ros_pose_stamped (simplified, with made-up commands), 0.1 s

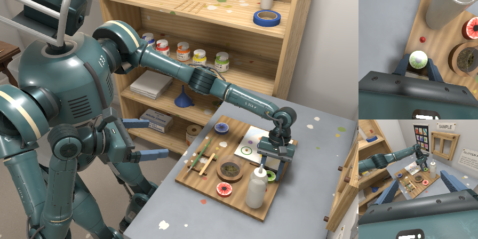R 397 -78 1170, 51 77 -38, 84 -54 3, 110. L 642 215 858, 4 -36 -93, -99 -13 1, 45. Base. Camera 753 -503 1726, -40 62 -67, 85 52 -3
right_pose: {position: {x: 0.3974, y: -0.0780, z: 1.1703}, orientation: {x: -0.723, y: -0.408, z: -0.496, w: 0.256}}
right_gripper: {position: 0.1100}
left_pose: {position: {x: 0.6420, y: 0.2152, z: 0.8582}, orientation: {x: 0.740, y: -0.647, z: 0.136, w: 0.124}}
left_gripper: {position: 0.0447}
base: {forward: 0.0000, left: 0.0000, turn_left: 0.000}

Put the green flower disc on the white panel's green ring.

right_pose: {position: {x: 0.3972, y: -0.0780, z: 1.1704}, orientation: {x: -0.723, y: -0.408, z: -0.496, w: 0.256}}
left_pose: {position: {x: 0.6387, y: 0.2169, z: 0.8842}, orientation: {x: 0.751, y: -0.634, z: 0.138, w: 0.122}}
left_gripper: {position: 0.0366}
base: {forward: 0.0000, left: 0.0001, turn_left: 0.000}
